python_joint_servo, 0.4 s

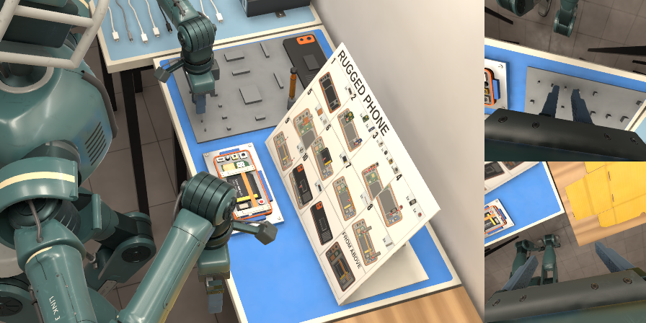R joints 105 81 -73 127 -68 113 -128, 300 -328 253, 0 0 -100, 0 -100 0, 110. L joints 75 62 -88 130 78 -86 -103, 339 223 40, 0 0 -100, -15 99 0, 24. Torso joints 340. Base. Camera 233 -949 1360, 11 60 -79, 99 -14 2
right.servo_j([1.826, 1.406, -1.276, 2.223, -1.183, 1.968, -2.238])
right.gripper.move(0.110)
left.servo_j([1.311, 1.082, -1.535, 2.260, 1.355, -1.496, -1.804])
left.gripper.move(0.024)
torso.move(0.340)
base.move(0.000, 0.000, 0.000)

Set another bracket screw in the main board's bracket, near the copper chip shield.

right.servo_j([1.826, 1.405, -1.277, 2.223, -1.183, 1.968, -2.238])
left.servo_j([1.306, 1.081, -1.538, 2.258, 1.349, -1.493, -1.804])
